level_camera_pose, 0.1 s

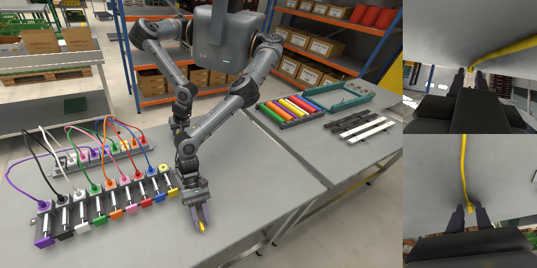R -80 656 770, -13 94 32, -93 0 -36, 28. L 47 654 294, 28 57 -77, 94 0 34, 28. Base. Camera 678, 5 65 76, 100 -7 0
R480664443487594532407500464028 L512663323528557423594500534028 B500500500

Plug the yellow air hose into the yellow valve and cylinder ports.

R480665443 L512665323528557423594500534028
